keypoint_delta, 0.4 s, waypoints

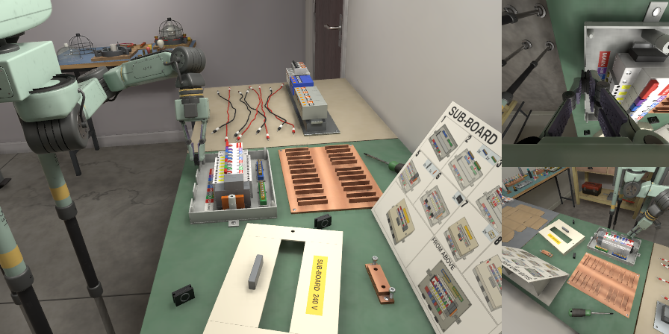R -176 460 964, 1 95 -31, 100 0 3, 12. Base. Camera 527, -3 47 88, 100 6 0

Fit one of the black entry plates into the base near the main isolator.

R500506500512500501488500500 B500500500
